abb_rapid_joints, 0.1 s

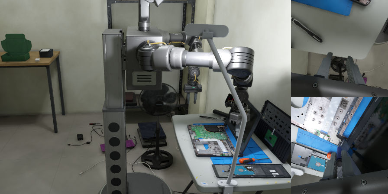R joints 96 28 -125 101 -59 -5 33, 523 -251 130, 8 -5 -100, 78 63 3, 11. L joints 89 30 -119 127 -66 -18 96, 372 216 115, 0 0 -100, -100 -5 0, 33. Torso joints 735. Base. Camera 0 -1473 803, 4 93 -36, 100 -4 1
T_ROB_R: MoveAbsJ [96.3,27.8,-125.1,100.8,-58.9,-5.3,32.6], vmax, fine, tool0;
T_ROB_R: g_MoveTo 11.1;
T_ROB_L: MoveAbsJ [88.7,29.9,-119.4,127.1,-65.9,-18.4,96.3], vmax, fine, tool0;
T_ROB_L: g_MoveTo 33.1;
Set_torso [734.6];
Set_base [0.0,0.0,0.0];

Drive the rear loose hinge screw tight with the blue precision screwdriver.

T_ROB_R: MoveAbsJ [94.9,28.6,-123.3,99.7,-59.4,-5.3,14.4], vmax, fine, tool0;
T_ROB_R: g_MoveTo 0.3;
T_ROB_L: MoveAbsJ [88.6,29.9,-119.4,127.1,-65.9,-18.5,96.3], vmax, fine, tool0;
